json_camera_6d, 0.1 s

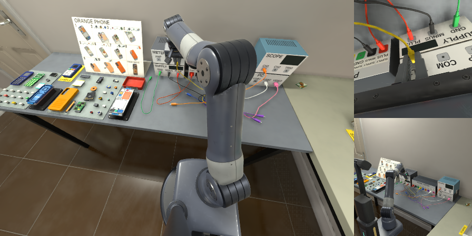R 3 -319 679, 6 13 99, -99 -12 8, 10. Base. Camera 1355, 0 -54 -84
{"arm": {"position": [0.003, -0.319, 0.679], "rotation": [-0.134, 0.983, -0.126, -0.989, -0.124, 0.079], "gripper": 0.010}, "base": [0.000, 0.000, 0.000]}

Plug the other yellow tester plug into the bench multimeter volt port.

{"arm": {"position": [0.004, -0.327, 0.684], "rotation": [-0.134, 0.984, -0.118, -0.989, -0.125, 0.079], "gripper": 0.000}, "base": [0.000, 0.000, 0.000]}
